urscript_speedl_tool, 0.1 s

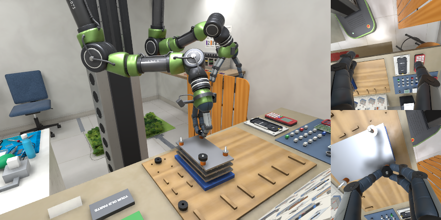R 107 324 592, 0 100 0, -21 0 98, 13, tips 0 -15 143, 12 17 146, -12 13 145. L 272 208 889, 0 100 0, 97 0 26, 126, tips 0 75 145, 12 -74 147, -12 -74 147. Base. Camera 429, -2 37 93, 100 7 0

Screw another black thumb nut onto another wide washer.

speedl(in_tool([-0.001, -0.004, 0.006, 0.06, -0.05, 0.32]), a=5) # right
rq_move(254) # right
set_thumb([0.000, 0.000, 0.000]) # right
set_index([0.000, 0.000, 0.000]) # right
set_middle([0.000, 0.000, 0.000]) # right
speedl(in_tool([0.000, 0.000, 0.000, 0.00, 0.00, 0.00]), a=5) # left
rq_move(0) # left
set_thumb([0.000, 0.000, 0.000]) # left
set_index([0.000, 0.000, 0.000]) # left
set_middle([0.000, 0.000, 0.000]) # left
set_base([0.000, 0.000, 0.00])
